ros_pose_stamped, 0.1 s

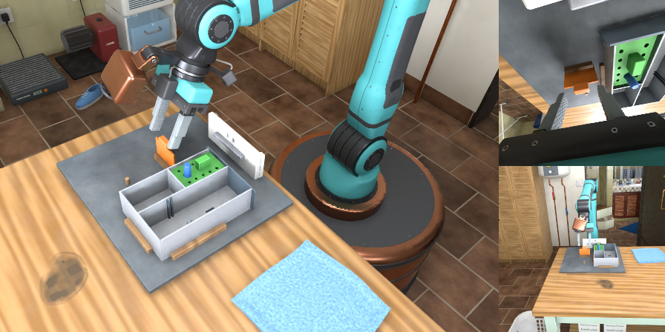R 677 42 94, 42 5 -90, -12 99 0, 52. Camera 920 652 659, -42 -58 -70, -84 53 6
pose: {position: {x: 0.6775, y: 0.0422, z: 0.0937}, orientation: {x: -0.060, y: 0.974, z: 0.014, w: 0.219}}
gripper: {position: 0.0525}

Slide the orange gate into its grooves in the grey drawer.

pose: {position: {x: 0.6775, y: 0.0423, z: 0.0809}, orientation: {x: -0.060, y: 0.974, z: 0.014, w: 0.218}}
